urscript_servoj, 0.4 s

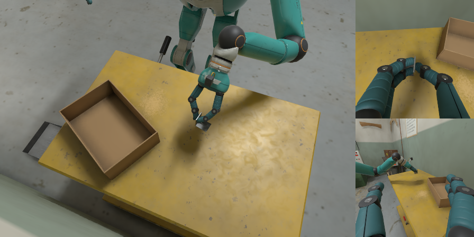R joints 15 48 39 138 113 -56 57, 401 -221 280, 51 86 -7, 86 -51 2, 126, tips 0 -75 146, 12 74 147, -12 74 147. L joints 65 44 -16 110 -151 84 -57, 660 194 130, 74 -10 -67, -15 -99 -1, 0, tips 0 8 145, 12 -8 146, -12 -8 146. Torso joints 354. Camera 1008 293 780, -43 -21 -88, -38 92 -4
servoj([0.2686, 0.8348, 0.6771, 2.4139, 1.9739, -0.9695, 1.0014]) # right
rq_move(0) # right
set_thumb([0.000, -0.075, 0.146]) # right
set_index([0.012, 0.074, 0.147]) # right
set_middle([-0.012, 0.074, 0.147]) # right
servoj([1.1299, 0.7596, -0.2861, 1.9285, -2.6439, 1.4698, -0.9903]) # left
rq_move(255) # left
set_thumb([0.000, 0.008, 0.145]) # left
set_index([0.012, -0.008, 0.146]) # left
set_middle([-0.012, -0.008, 0.146]) # left
set_torso([0.354])

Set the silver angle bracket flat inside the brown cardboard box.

servoj([0.2684, 0.8344, 0.6779, 2.4130, 1.9747, -0.9704, 1.0009]) # right
servoj([1.1733, 0.7365, -0.3122, 1.9065, -2.6579, 1.4880, -0.9773]) # left
set_thumb([0.000, -0.002, 0.140]) # left
set_index([0.012, 0.000, 0.143]) # left
set_middle([-0.012, 0.000, 0.143]) # left
